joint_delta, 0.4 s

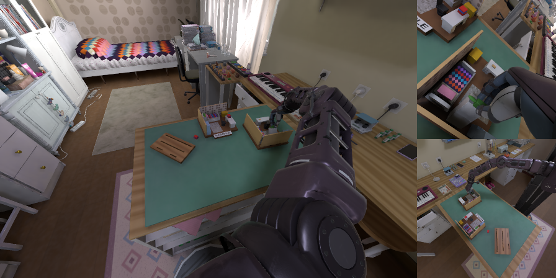R joints -64 106 7 38 -20 45 142, 345 -681 117, -23 10 -97, 88 -41 -25, 6, tips 12 30 104, 20 49 106, 5 49 105, -8 34 53, -17 33 48. Torso joints 666. Base. Head -38 46. Camera 113 -54 603, 55 -43 -72, -62 -79 0

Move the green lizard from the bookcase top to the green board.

R514503492500495505505494t501511496i499494498m500495498r500500497l500500497 B500500500
